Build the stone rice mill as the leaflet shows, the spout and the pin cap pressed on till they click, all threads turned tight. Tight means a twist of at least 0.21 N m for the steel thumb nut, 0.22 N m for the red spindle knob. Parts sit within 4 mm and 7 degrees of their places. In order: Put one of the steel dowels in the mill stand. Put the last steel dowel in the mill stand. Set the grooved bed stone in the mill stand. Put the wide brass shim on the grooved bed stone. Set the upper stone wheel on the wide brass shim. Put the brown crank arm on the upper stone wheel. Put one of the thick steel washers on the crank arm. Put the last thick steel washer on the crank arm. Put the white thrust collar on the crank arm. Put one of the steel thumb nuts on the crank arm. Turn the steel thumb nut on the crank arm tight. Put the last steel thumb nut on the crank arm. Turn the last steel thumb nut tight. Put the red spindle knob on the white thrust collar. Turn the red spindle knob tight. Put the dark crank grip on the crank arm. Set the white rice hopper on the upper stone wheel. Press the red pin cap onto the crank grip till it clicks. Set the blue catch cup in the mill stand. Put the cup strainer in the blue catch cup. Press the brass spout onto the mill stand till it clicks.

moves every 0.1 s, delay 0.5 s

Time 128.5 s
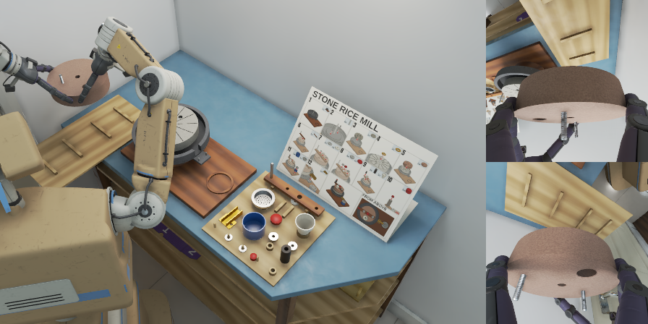C550 R386739531450586512473498404126t500415641i500573647e450691470 L363739529557576531451501587126t500584642i500424646e302700453

B501500457
B501500445
B501500436
B501500429
B502500426
B502500427
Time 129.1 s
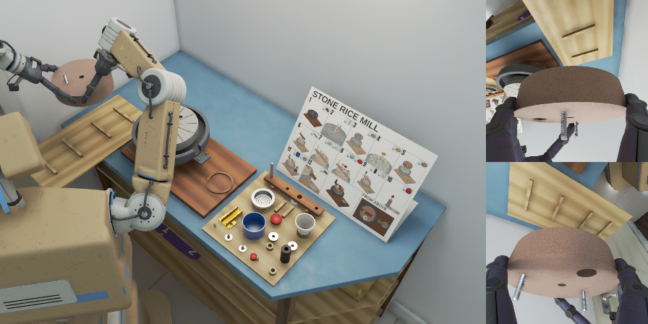C550 R393739530451586515467498405126t500415641i500573647e455691464 L370739529559576528456501590126t500584642i500424646e306700458

B501501430
L507493493 B501500436
B501500445
B500500459
B500500474
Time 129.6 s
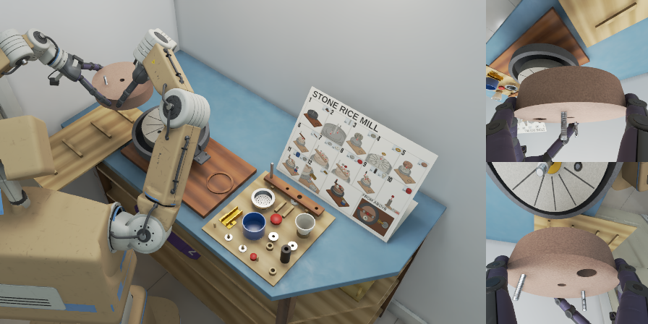C550 R426739522456586527445498416126t500415641i500573647e470691442 L404739527564576513479501598126t500584642i500424646e324700474

B500500488
hold
hold
hold
hold
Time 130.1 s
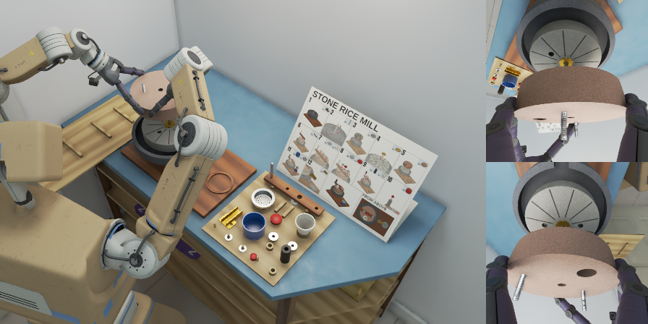C550 R450740510462586535430498429126t500415641i500573647e476691424 L429739519565576500499501600126t500584642i500424646e338700482

R489495501503498498500 L507496492502502497500
R487498502503498497500 L505499492502502496500
R486500503503498497500 L505502493501501496500
R487500502503498498500 L505501492501501496500
R489498501
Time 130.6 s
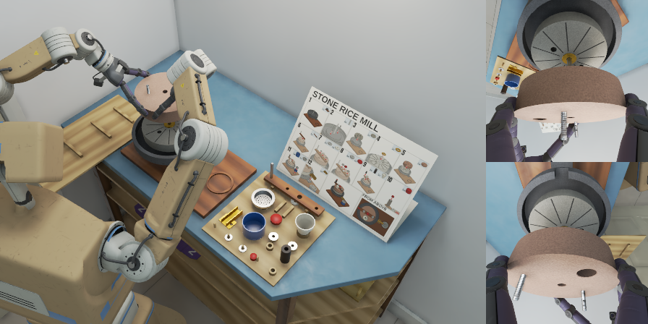C550 R451739509462586535429498430126t500415641i500573647e477691424 L430739518565576499500501600126t500584642i500424646e339700482

R489494501 L507493491
hold
L507492492
hold
hold
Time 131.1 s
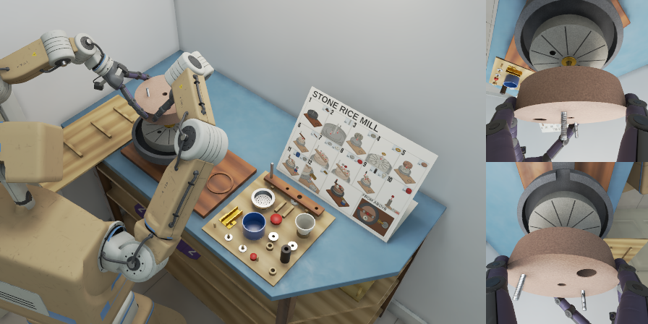C550 R450743509465587536429500429126t500415641i500573647e477691424 L429743519567574499500501600126t500584642i500424646e334702485

R489495502502499499500 L507494492
R489496502 L507496493
R488498502 L507497493
R489498502 L507497493
R489499502 L507498492
R489499501 L507498492
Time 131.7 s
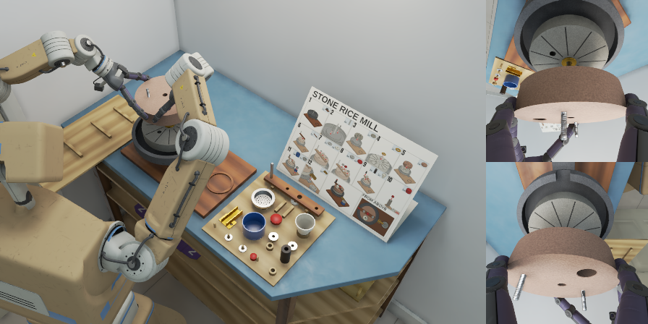C550 R450743509465587535429500430126t500415641i500573647e477691424 L429744519567574499500501600126t500584642i500424646e334702486

R489499501 L507497492
R489498502 L507496492
R489498502 L507497492
R489498501 L507497492
R489498501 L507497492
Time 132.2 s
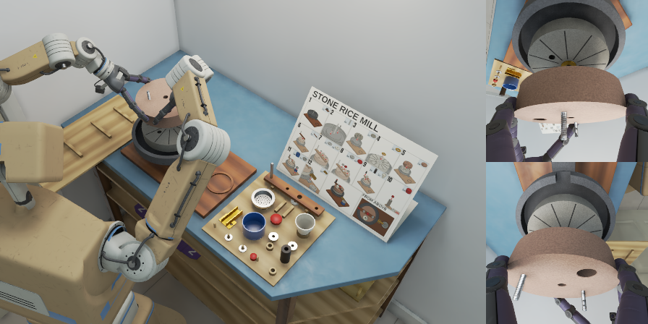C550 R450746509465587535429500430126t500415641i500573647e478693425 L429747519567574499500501600126t500584642i500424646e334704487

R489498502 L507497492
R489498502 L507497492
R489498502 L507497492
R489498501 L508497492
R489498501 L508497492
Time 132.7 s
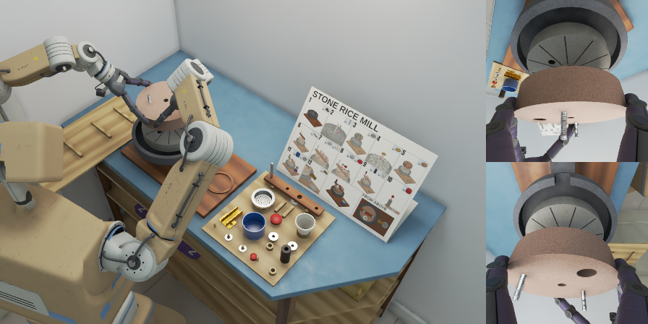C550 R450749509465587535429500430126t500415641i500573647e480694425 L429750519567574499500501600126t500584642i500424646e333705488

R489498502 L507497492
R489498502 L507496492
R489498502 L507496492
R489498502 L508496492
R489498502 L508497493
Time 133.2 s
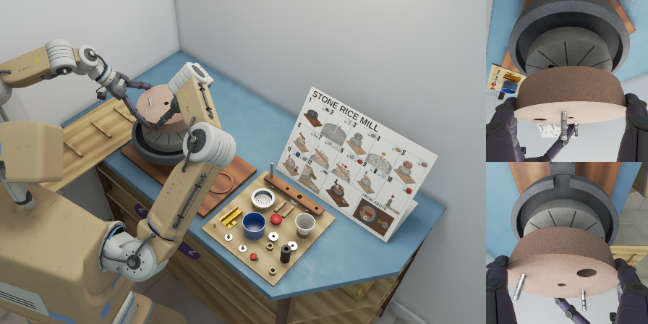C550 R450752509466587535429500430126t500415641i500573647e481695425 L429753519567574499500501600126t500584642i500424646e332707489

R489498502 L507497493
R489498502 L507497492
R489498502 L507496492
R489498502 L507496492
R489498502 L508496492
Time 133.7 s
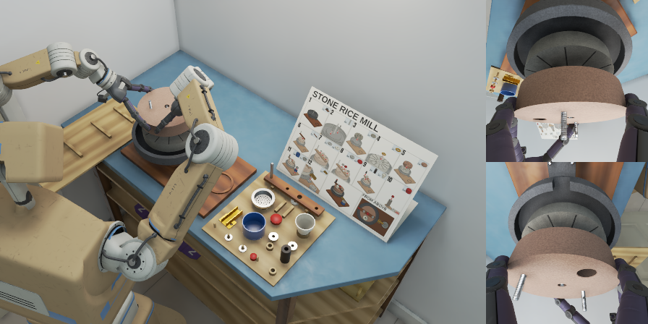C550 R450755509465587535429500430126t500415641i500573647e482697425 L429755519567574499500501600126t500584642i500424646e332708490

R489498502 L508496492
R489498502 L508496493
R489498502 L507496493
R489497502 L507496492
R489497502 L507496492
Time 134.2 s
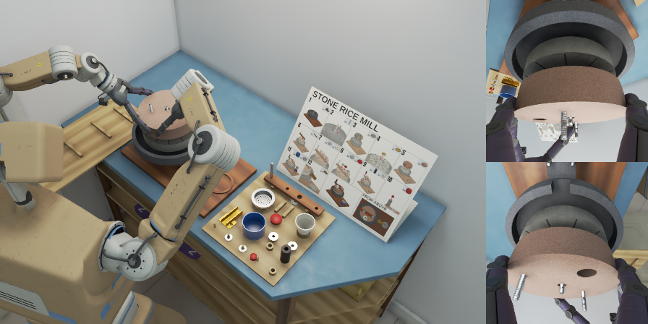C550 R450758509465587535429500430126t500415641i500573647e483698426 L429759519567574499500501600126t500584642i500424646e331710491

R489498502 L508496493
R490498502 L508496493
R490498502 L508496493
R489498502 L507496493
R489499502 L507497493
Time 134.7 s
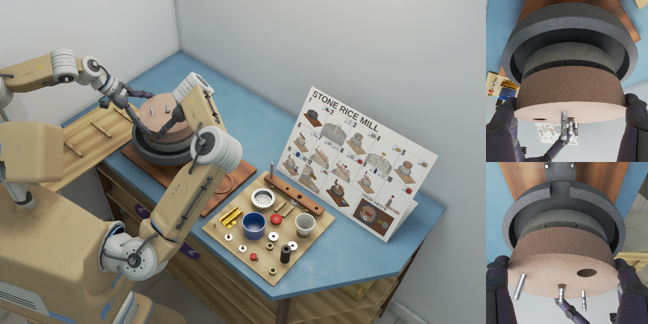C550 R450761509465587535429500430126t500415641i500573647e485699426 L429762519567574499500501600126t500584642i500424646e331712492

L507497493501502498500
R499499499500500500500 L498499499500500500500
hold
hold
Ri500449503
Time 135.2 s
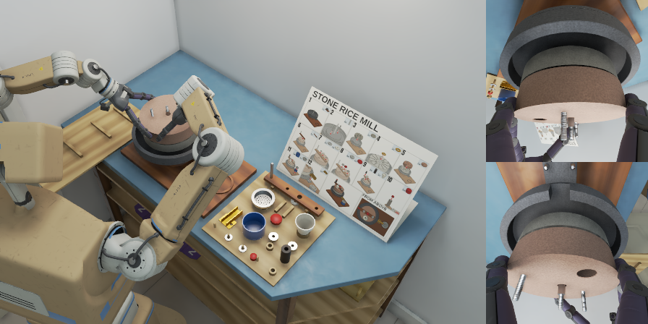C550 R450763509465587536429501430126t500415641i500573647e486701426 L429763519568574499501500600126t500584642i500424646e330713493

L503499497
hold
Rt500522507i500469505 Lt500477507i500533507
Rt500503502i500495502 Lt500496502i500505502
R495499502t500501500i500499500 L501499498t500499500i500501500
R498499501t500501500i500499500 L497499499t500499500i500501500
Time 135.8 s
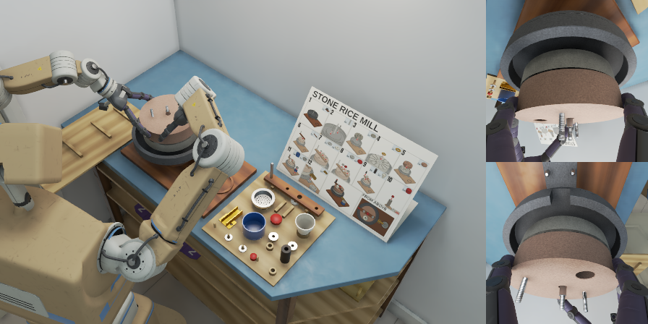C550 R452763508466587536428500430126t500421644i500571648e486701426 L428763519567574500500500600126t500580644i500425646e330713493

R501499499 L493498500t500498501
R503499497t500502501 L489498501i500502501
R504499497t500502501i500496502 L489497502
R504498497 L491498501
R503498498t500510502i500501500 L494493501t500497501
L496482500t500496502
R499499498500501500500 L498472499t500496502
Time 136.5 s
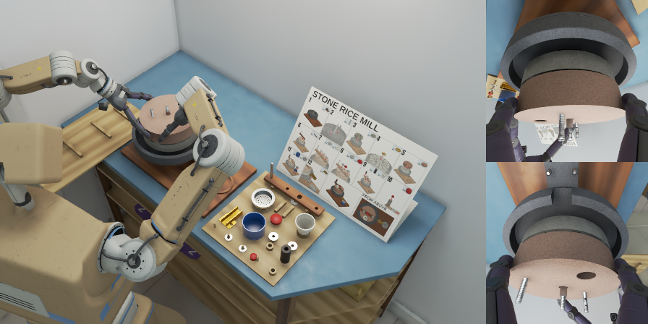C550 R452763508465587536429501430126t500420643i500573647e487701426 L426763520567574499500500600126t500581643i500425646e328713494

R497498497500504500500t500501501i500498500 L500465499t500497501
R495498496500507500500t500505503i500491503 L500467499t500498501
R494498495500511499500t500510504i500484505 L499472498
R492499495500514499500t500513504i500483505 L498482499
R490499496500516500500t500510502i500484504 L499490499
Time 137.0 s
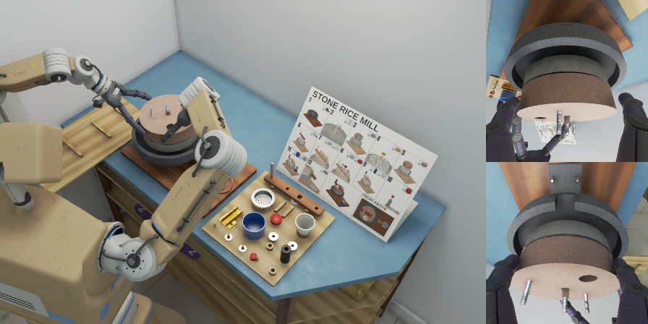C550 R454763508465587536429501430126t500429645i500573647e487701425 L423759521568574499500501600126t500577645i500426646e326710493

R490499497500516500500
R490499498501516499500
R489499499501517499500i500484503
R489499500500517500500 L498499500
R490499501500517500500
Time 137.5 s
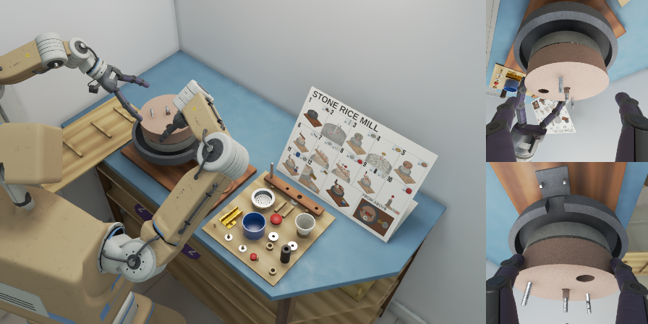C550 R452763505474587542416501446118t500433648i500568649e488700423 L424745520567574499501500600126t500575646i500426646e330704488

R490498502501517499500
R490498503501517499500e482491508
R490498504501517499500
R491498504501517499500
R491499505501517500500
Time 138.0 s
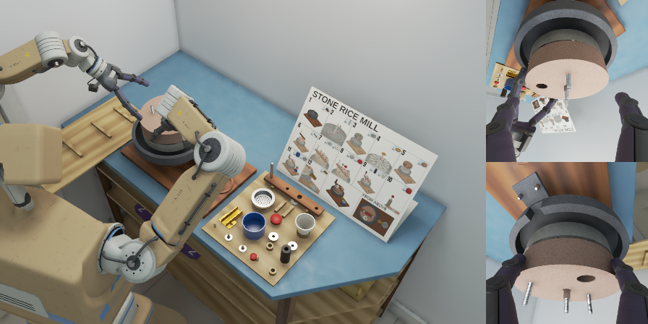C550 R448763503487587547404501471119t500434648i500570648e485698424 L424745520567574499501500600126t500575646i500426646e330704488

R493499506501515500500
R495498506501512499500
R497498507502509499500
R499499507502507499500
hold
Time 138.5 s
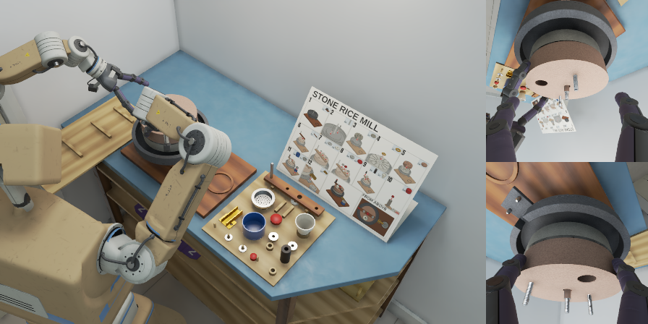C550 R444763503500588548400502496119t500435648i500571647e476694428 L424745520567574499501500600126t500575646i500426646e330704488

hold
hold
hold
hold
L500499501
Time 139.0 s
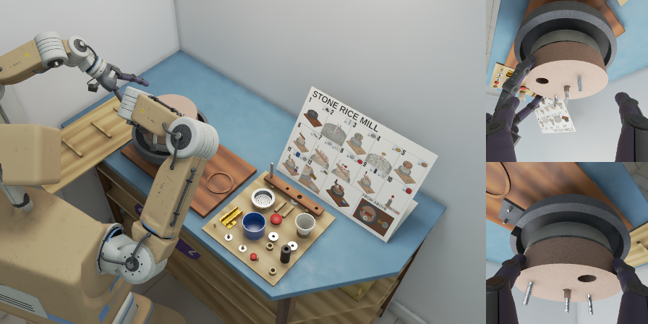C550 R441763503507587548401502510120t500435648i500571647e472693430 L424745520567574499500500600126t500575646i500426646e330704488

hold
L500500500
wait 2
R499498507501506499500
R497498508501510499500
R496498508502512499500
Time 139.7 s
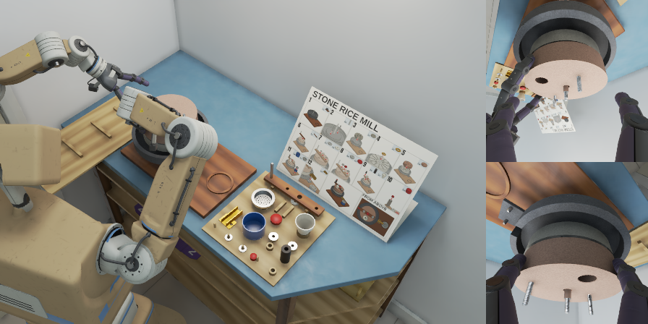C550 R441763503507587548401502510120t500435648i500571647e472693430 L424745521567574499500500600126t500575646i500426646e331704488

R497499508502512499500
R499499508502511499500
R500499508501508499500
R502499507501505499500 Li500499500
L501499499
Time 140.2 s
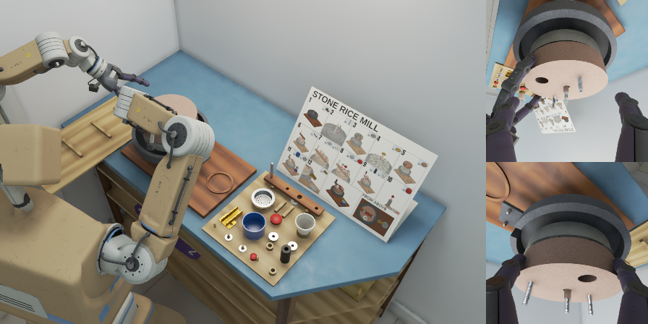C550 R440763503511588547402503517121t500434648i500571647e467693432 L424746521567574499500500600126t500575646i500426646e331704488

Li500497499
hold
R500499499500500500500 Li500496499
Li500496498
hold
